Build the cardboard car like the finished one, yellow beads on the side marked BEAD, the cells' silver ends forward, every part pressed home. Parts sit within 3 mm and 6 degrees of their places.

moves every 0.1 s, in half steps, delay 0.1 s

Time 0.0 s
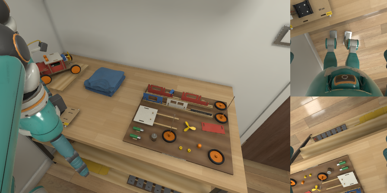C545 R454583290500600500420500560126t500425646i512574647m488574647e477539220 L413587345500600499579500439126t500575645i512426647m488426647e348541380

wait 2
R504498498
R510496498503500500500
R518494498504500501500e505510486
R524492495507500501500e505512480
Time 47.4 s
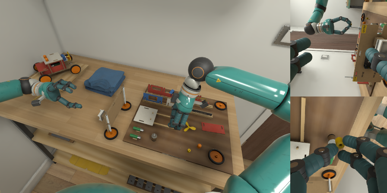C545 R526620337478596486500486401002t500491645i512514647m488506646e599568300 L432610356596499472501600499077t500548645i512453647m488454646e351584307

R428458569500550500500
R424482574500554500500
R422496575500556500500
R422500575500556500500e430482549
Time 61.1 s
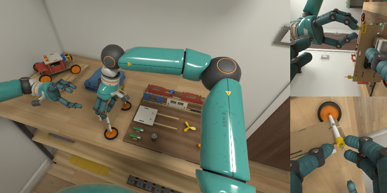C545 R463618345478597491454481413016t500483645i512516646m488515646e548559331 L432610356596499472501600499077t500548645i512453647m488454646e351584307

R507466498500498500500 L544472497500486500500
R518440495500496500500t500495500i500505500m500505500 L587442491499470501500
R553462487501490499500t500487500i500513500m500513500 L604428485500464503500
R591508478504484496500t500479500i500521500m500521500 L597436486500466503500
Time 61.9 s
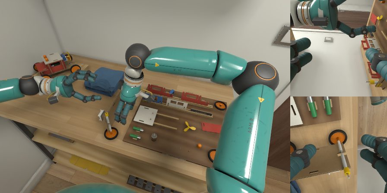C545 R486615339482598492468486406069t500456646i512542647m488542647e569558323 L454595354600501498499600499077t500548645i512453647m488454646e348578300

R614534475504478493500m500502500
R615534473504480493500
R612534473505480494500e581518425
R612534473505478494500e575516417
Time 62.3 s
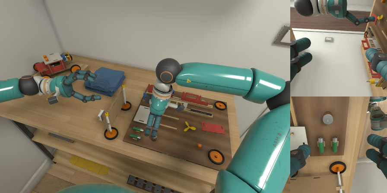C545 R511623333487599493482490402080t500451646i512548647m488548647e588564311 L454595354600501498499600500077t500548645i512453647m488454646e348578300

R612536473504478493500e569518411
R614536472504478493500
R614534472504478493500
R614534472504480493500
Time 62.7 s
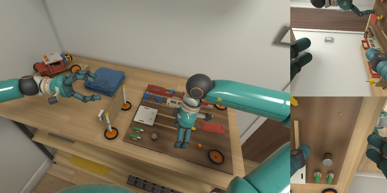C545 R536630328492600495499495400080t500451646i512548647m488548647e604568291 L454595354600501498499600499077t500548645i512453647m488454646e348578300

R612534473505480494500
R612534473505478494500
R614534472504478493500
R604532473504480493500e506504408
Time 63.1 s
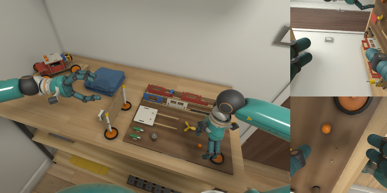C545 R560638322497600498514498401080t500451646i512548647m488548647e611571267 L454595354600501498499600500077t500548645i512453647m488454646e348578300

R564520483504486496500e501508446
R523506496
R501500501
hold
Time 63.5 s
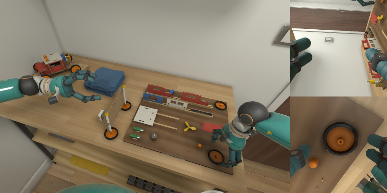C545 R575642318499600500524500403080t500451646i512548647m488548647e612572254 L454595354600501498499600500077t500548645i512453647m488454646e348578300

hold
hold
R497524497t500503500i500499500m500499500
R494546495t500507500i500496500m500496500
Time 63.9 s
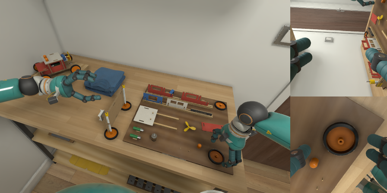C545 R575642318500600500524500403080t500451646i512548647m488548647e612572254 L454595354600501498499600500077t500548645i512453647m488454646e348578300

R496544496t500502500i500499500m500499500
R499530499t500506500i500495500m500495500
Rt500498500i500499500m500499500
R500506500t500498500
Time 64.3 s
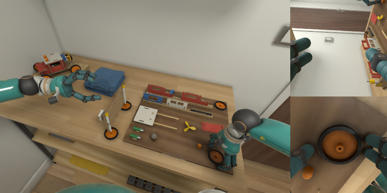C545 R574650317499600500524500403073t500456646i512546647m488546647e612572256 L454595354600501498499600500077t500548645i512453647m488454646e348578300

R500506500500500500500t500504500i500492500m500492500
Rt500507500i500489500m500489500
Rt500501500i500498500m500498500
Rt500507499i500495500m500495500
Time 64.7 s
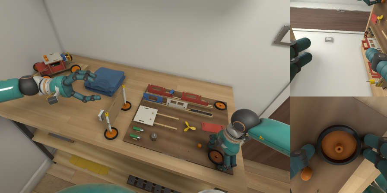C545 R574650317500600499524499403067t500458646i512541646m488542646e612572257 L454595354600501498499600500077t500548645i512453647m488454646e348578300

Rt500513498i500491499m500491499
Rt500515498i500489499m500488499
Rt500513498i500487499m500488499
Ri500486499m500488499
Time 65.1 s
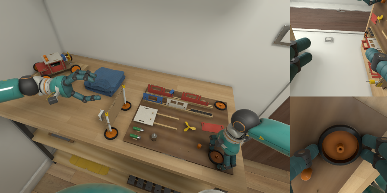C545 R574650317500600499524499403058t500464645i512539646m488539646e612572256 L454595354600501498499600500077t500548645i512453647m488454646e348578300

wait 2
R493478505502500504500
R483454509500502508500
R457444517499504521500
R426448527498504534500 L500500500
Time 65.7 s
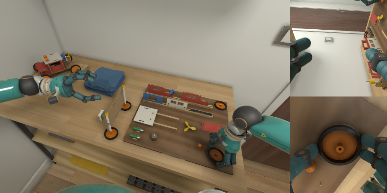C545 R572646318497600499523500403058t500463645i512538646m488538646e612571256 L454595354600501498499600500077t500548645i512453647m488454646e348578300

R406450533496504543500
R401450536496504545500
R400448538495506547500
R398448536495506547500
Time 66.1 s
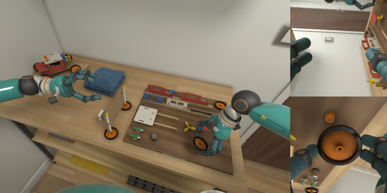C545 R553635324469595497520503402058t500463645i512538646m488538646e612571263 L454595354600501498499600500077t500548645i512453647m488454646e348578300

R398450536496506545500
R398452536498506547500
R398452536496506548500
R398450536496506548500e485496552
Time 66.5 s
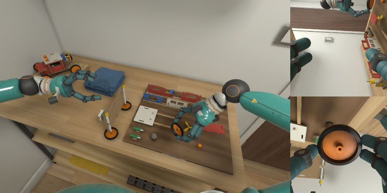C545 R530623332439579496513505401058t500463645i512538646m488538646e610571274 L454595354600501498499600500077t500548645i512453647m488454646e348578300

R398452536495506547500
R397452535496506545500
R397454535498506547500
R397452535496506548500
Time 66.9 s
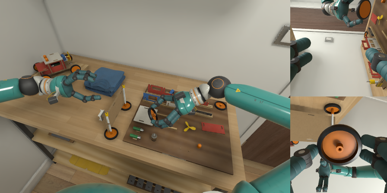C545 R507612340415553496507505400058t500463645i512538646m488538646e606571287 L454595354600501498499600500077t500548645i512453647m488454646e348578300

R397454535496506548500
R397454535496506548500
R395454536495506547500
R402456532496506543500e455568572
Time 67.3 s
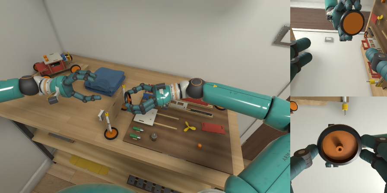C545 R484601348402521499502503400058t500463645i512538646m488538646e600578302 L454595354600501498499600500077t500548645i512453647m488454646e348578300

R440474521498506528500
R480492506
hold
hold
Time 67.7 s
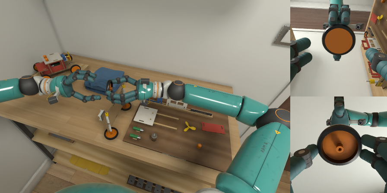C545 R470594353400500502498500400058t500463645i512538646m488538646e593588313 L454595354600501498499600500077t500548645i512453647m488454646e348578300

R500500500
hold
L518500501t500497500i500502500m500502500
L548500501500502503500t500492500i500506500m500506500
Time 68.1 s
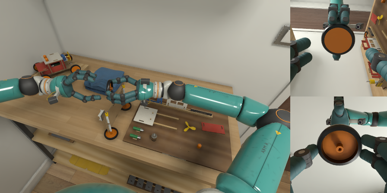C545 R471594352400500502498500400058t500463645i512538646m488538646e593588313 L455595354600501498499600500077t500548645i512453647m488454646e348578300

L562500500t500497500i500502500m500503500
L552500499t500502500m500499500
L531500499499500501500i500498500
L511500500t500502500
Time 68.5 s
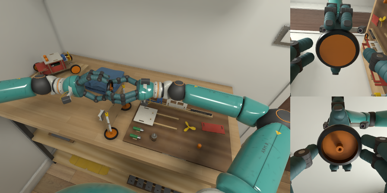C545 R471594352400500502498500400058t500463645i512538646m488538646e593588313 L466595354600502497498600499071t500545646i512456647m488456646e352579307

L503500500
hold
Lt500492500i500509500m500509500
Lt500498500i500502500m500502500
Lt500493500i500505500m500505500
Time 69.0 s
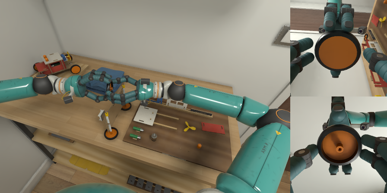C545 R471594352400500502498500400058t500463645i512538646m488538646e593588313 L467595354600502497498600499066t500542646i512459647m488459646e353579308

Li500505500m500505500
Lt500495500
Lt500501500i500501500m500501500
Lt500495499i500503500m500503500
Lt500489498i500507499m500507499
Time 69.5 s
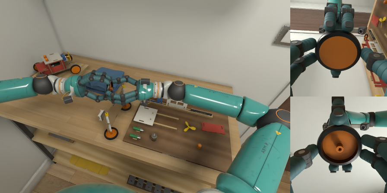C545 R471594352400500502498500400058t500463645i512538646m488537646e593588313 L467595354600502497498600499061t500540646i512462647m488462646e353579308

Lt500485498i500510499m500510499
hold
Lt500486498i500512499m500512499
hold
Rt500507499i500494499m500495499 Li500512498
Rt500499500i500499500m500500501
Rt500499500i500502500m500502500
Rt500498500i500503500m500503500
Rt500497500i500504500m500504500
Rt500492500i500507500m500507500
Ri500505500m500505500
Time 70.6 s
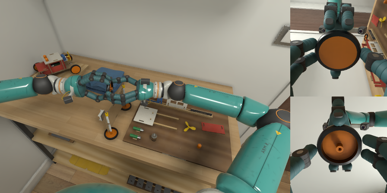C545 R471594352400500502498500400064t500460645i512541647m488541646e593588313 L467595354600502497498600499058t500538645i512463647m488463647e353579308

hold
hold
Rm500501500
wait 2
R538502500 L489502506506504505500e503488500
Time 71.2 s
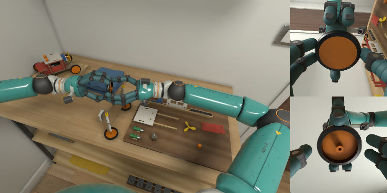C545 R471594352400500502498500400076t500453645i512546647m488546647e593588313 L467595354600502497498600499058t500538645i512463647m488463647e353579308

R577506503501498496500t500498500i500502500m500502500 L479504514510510512500e507480504
R598516512502498483500 L492502520516516521500e519478518
R603526522503496470500 L508506527522522529500e540474540
R607536531504494463500 L517510532527526533500e553470549
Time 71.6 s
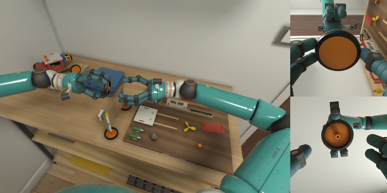C545 R484596353400505502498501400078t500452645i512547647m488547647e599584305 L464596357599511490489599507058t500538645i512463647m488463647e355576310

R610538534504494460500 L520508535530528536500e564460551
R613544534504494457500 L523510535531528537500
R613540534504494457500 L524508533531528537500
R613542534504496457500 L522510532528528537500
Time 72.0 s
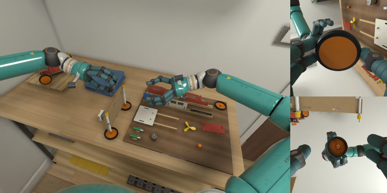C545 R508605360406534498504505400079t500451645i512548647m488547647e602577298 L468599363589540476469589532058t500538645i512463647m488463647e368568320

R610542534504496457500 L521510533528528537500
R610542534504494457500 L522510532531530537500
R610538534504494457500e487488517 L522510532531530537500
R610538534505494456500e484486520 L522510532531528537500
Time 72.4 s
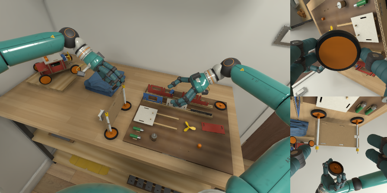C545 R533615368421561496509506401079t500451645i512548647m488547647e602575299 L472602370567568470457569558058t500538645i512463647m488463647e386561329

R609536536505494456500 L524510530531528537500
R609536536505494456500 L524512530530528539500
R609538536505494456500 L524512530530528539500
R609540536504494457500 L524512530531528537500
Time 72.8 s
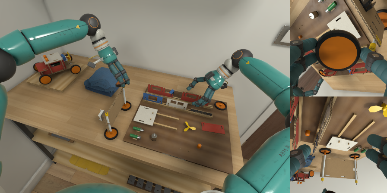C545 R558623376445583496515505401079t500451645i512548647m488547647e598574303 L476605377539589476457541580058t500538645i512463647m488463647e406556333

R607544534504494457500 L524512530531528537500
R606548536505494456500 L522512529531528537500
R606552536505494456500e473508532 L522512526528528534500
R603552536506494459500 L512508517518518522500
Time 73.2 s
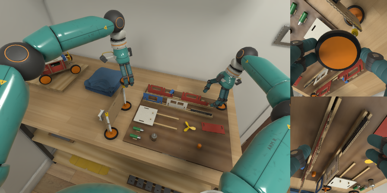C545 R583633383474596497520502402079t500451645i512548647m488547647e593576310 L481608384509599493469510594058t500538645i512463647m488463647e426554332

R596548535506494462500 L505502507
R559532522505494474500
R517514511502496489500
hold
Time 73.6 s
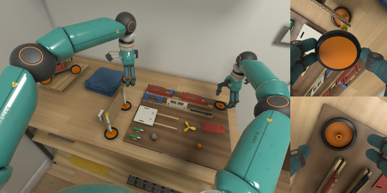C545 R603642389499600499524500403079t500451645i512548647m488547647e588579316 L482609387499600500476500597058t500538645i512463647m488463647e432554331

hold
hold
hold
hold
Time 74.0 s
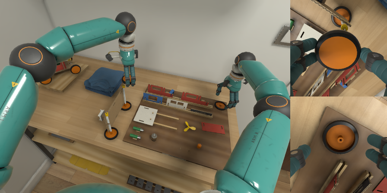C545 R603643389500600500524500403079t500451645i512548647m488547647e588579316 L482609386499600500476500597058t500538645i512463647m488463647e432554331

R499500501
hold
R497502500
hold
R500500500
L490504502
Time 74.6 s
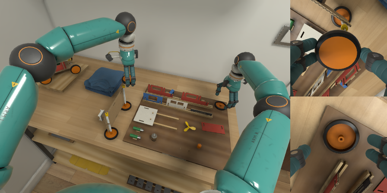C545 R603643390500600500524500403079t500451645i512548647m488547647e588579316 L482609386499600500476500597058t500538645i512463647m488463647e432554331

L475510504500500497500
L466516504500500494500
L470520503
L482520502499500499500
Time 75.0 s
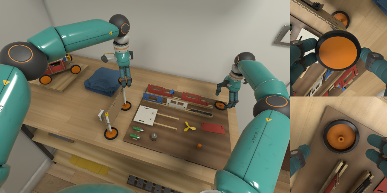C545 R603643390500600500524500403079t500451645i512548647m488547647e588579316 L477611387501600500476500597058t500538645i512463647m488463647e426553332

L493516502
L499514501
L500514500
L501510499
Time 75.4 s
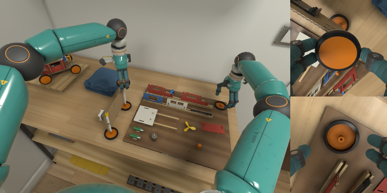C545 R603643390500600500524500403079t500451645i512548647m488547647e588579316 L475615387502600499476501597058t500538645i512463647m488463647e423555333

L500504500
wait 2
Lt500493499i500505499m500506499
Lt500501500i500501500m500501500
Lt500502500i500499500m500499500
Lt500502500i500497500m500497500
Lt500503500i500496500m500496500
Lt500504500i500495500m500495500
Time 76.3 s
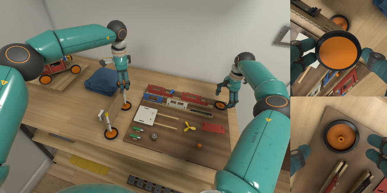C545 R603643390500600500524500403079t500451645i512548647m488547647e588579316 L475616387502600499476501597063t500541646i512460647m488460647e423555333

Li500497500m500497500
hold
L501490499
L500472497500500503500
L500468497500500506500t500491500i500508500m500508500
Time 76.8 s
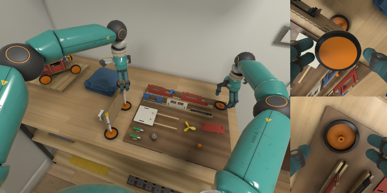C545 R603643390500600500524500403079t500451645i512548647m488547647e588579316 L475615387502600499476501597070t500544646i512457647m488457647e423555333

L501484499t500488500i500512500m500512500
Lt500488500i500512500m500512500
Lt500488500i500512500m500512500
Lt500488500i500512500m500512500
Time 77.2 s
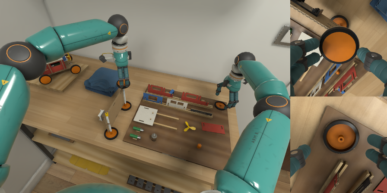C545 R603643390500600500524500403079t500451645i512548647m488547647e588579316 L476611387499600499476500597049t500534646i512467647m488467647e425553332

Lt500498500i500502500m500502500
Lt500493498i500505499m500506499
Lt500498500i500501500m500501500
Lt500493499i500505499m500505499
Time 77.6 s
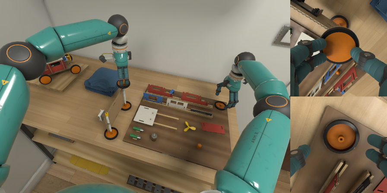C545 R603643390500600500524500403079t500451645i512548647m488547647e588579316 L475611387499600499476500597032t500525645i512475647m488475647e425553332

Lt500499500i500502500m500503500
Lt500497499i500503499
Lt500493498i500506499m500506499
Lt500499500i500501500m500501500
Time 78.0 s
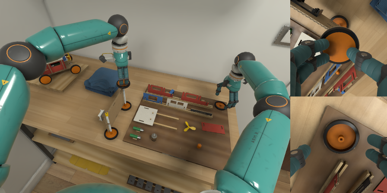C545 R603643390500600500524500403079t500451645i512548647m488547647e588579316 L476611387499600499476500597022t500519644i512479646m488480646e425553332

Lt500503501i500500501
Lt500505502i500498501m500498501
hold
hold
L500512500e499498499
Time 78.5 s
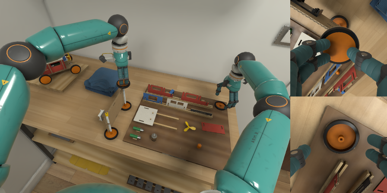C545 R603643390500600500524500403079t500451645i512548647m488547647e588579316 L475611387499600499476500597023t500521645i512480646m488480647e425553332

L500524500e497502500
L497528500
L499536501
L499534501
